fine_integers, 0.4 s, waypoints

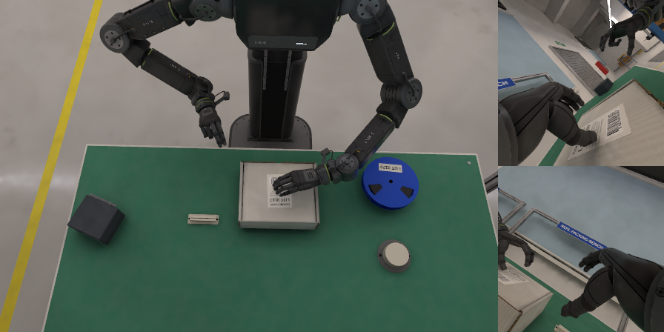R 351 -174 166, 77 36 -53, 54 10 84, 70, tips 12 -2 105, 20 81 105, 5 80 106, -9 34 55, -18 33 50. L 469 20 109, 19 -64 -75, -21 72 -67, 48, tips 12 -9 104, 17 -69 106, 4 -70 105, -11 -70 102, -22 -69 93. Base. Camera 891 -56 1194, -41 -3 -91, -4 100 -1
35108,-17378,16634,14305,19383,11693,6977,1242,-190,10460,2015,8052,10510,529,8042,10554,-870,3399,5539,-1809,3253,4984,46942,1985,10865,-3999,28139,-10724,4786,1245,-903,10431,1744,-6935,10557,363,-6964,10522,-1056,-6999,10247,-2247,-6869,9333,0,0,0

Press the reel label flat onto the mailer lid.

35063,-17380,16653,14296,19381,11688,6966,1253,-154,10455,2012,8071,10507,523,8112,10548,-874,3390,5542,-1738,3251,4888,43387,1800,10046,-3924,28205,-10765,4731,1255,-837,10477,1747,-6930,10560,360,-6945,10537,-1059,-6982,10246,-2342,-7192,9153,38,62,-4
